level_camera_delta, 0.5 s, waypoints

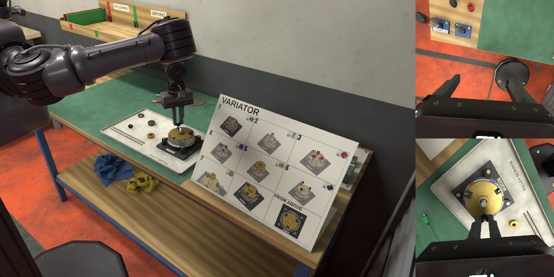R -111 566 961, -1 100 0, -92 -1 -38, 15. L -793 380 1194, 0 100 0, 86 0 -52, 110. Base. Camera 661, 0 56 83, 100 0 0

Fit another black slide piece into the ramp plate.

R499500501500500500485 L499500500500500500500 B500499500
